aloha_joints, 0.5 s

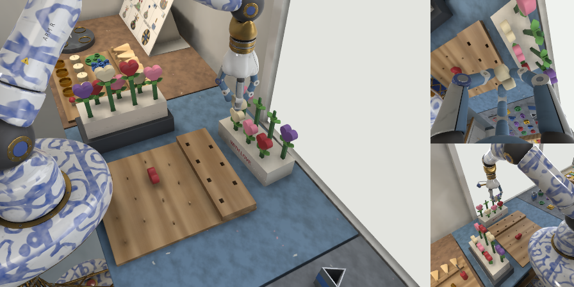R joints -29 42 -46 84 31 67 41, 580 -5 231, -1 -1 -100, 47 -88 0, 29, tips 0 -22 147, 20 12 147, -19 11 147. Torso joints 587. Base. Camera 129 -568 792, 40 58 -71, 84 -54 4
[-0.501, 0.735, -0.797, 1.467, 0.536, 1.175, 0.709, 0.20, 0.000, -0.022, 0.147, 0.020, 0.012, 0.147, -0.019, 0.011, 0.147, 0.587, 0.000, 0.000, 0.000]

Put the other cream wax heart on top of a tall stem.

[-0.221, 0.986, -0.719, 0.905, 0.586, 1.416, 0.735, 0.18, 0.000, -0.022, 0.146, 0.016, 0.010, 0.145, -0.018, 0.011, 0.146, 0.587, 0.000, 0.000, 0.000]
